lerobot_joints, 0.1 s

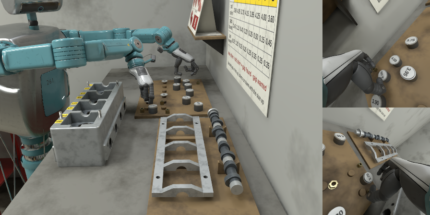R joints 110 15 -100 83 67 -107 126, 598 -139 53, 2 -3 -100, 48 -88 3, 23, tips 17 21 107, 16 73 108, 6 44 74. L joints 101 30 -83 67 63 -63 39, 724 204 59, 3 0 -100, -100 5 -3, 24, tips 17 -20 107, 17 -74 108, 6 -44 74. Torso joints 203. Base. Camera 803 -1099 430, -15 92 -38, 99 14 -4
{"right_j1.pos": 110.5, "right_j2.pos": 15.1, "right_j3.pos": -100.1, "right_j4.pos": 83.1, "right_j5.pos": 67.3, "right_j6.pos": -106.8, "right_j7.pos": 125.6, "right_grip.pos": 24, "right_thumb_x.pos": 16.8, "right_thumb_y.pos": 20.8, "right_thumb_z.pos": 107.0, "right_index_x.pos": 16.5, "right_index_y.pos": 73.4, "right_index_z.pos": 108.0, "right_middle_x.pos": 6.4, "right_middle_y.pos": 43.5, "right_middle_z.pos": 74.1, "left_j1.pos": 100.5, "left_j2.pos": 30.1, "left_j3.pos": -83.3, "left_j4.pos": 67.0, "left_j5.pos": 62.9, "left_j6.pos": -62.7, "left_j7.pos": 38.7, "left_grip.pos": 25, "left_thumb_x.pos": 16.8, "left_thumb_y.pos": -20.1, "left_thumb_z.pos": 106.8, "left_index_x.pos": 16.5, "left_index_y.pos": -73.7, "left_index_z.pos": 108.1, "left_middle_x.pos": 6.4, "left_middle_y.pos": -43.8, "left_middle_z.pos": 74.4, "t1.pos": 203.2, "forward.pos": 0.0, "left.pos": 0.0, "turn_left.pos": 0.0}

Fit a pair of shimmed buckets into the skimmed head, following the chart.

{"right_j1.pos": 111.7, "right_j2.pos": 15.0, "right_j3.pos": -103.0, "right_j4.pos": 82.6, "right_j5.pos": 67.6, "right_j6.pos": -102.2, "right_j7.pos": 122.5, "right_grip.pos": 23, "right_thumb_x.pos": 16.8, "right_thumb_y.pos": 20.5, "right_thumb_z.pos": 107.0, "right_index_x.pos": 16.5, "right_index_y.pos": 73.5, "right_index_z.pos": 108.0, "right_middle_x.pos": 6.4, "right_middle_y.pos": 43.6, "right_middle_z.pos": 74.2, "left_j1.pos": 100.4, "left_j2.pos": 30.0, "left_j3.pos": -83.3, "left_j4.pos": 66.8, "left_j5.pos": 62.8, "left_j6.pos": -62.5, "left_j7.pos": 38.6, "left_grip.pos": 25, "left_thumb_x.pos": 16.7, "left_thumb_y.pos": -19.9, "left_thumb_z.pos": 106.7, "left_index_x.pos": 16.6, "left_index_y.pos": -73.8, "left_index_z.pos": 108.1, "left_middle_x.pos": 6.4, "left_middle_y.pos": -43.8, "left_middle_z.pos": 74.5, "t1.pos": 204.2, "forward.pos": 0.0, "left.pos": 0.0, "turn_left.pos": 0.0}
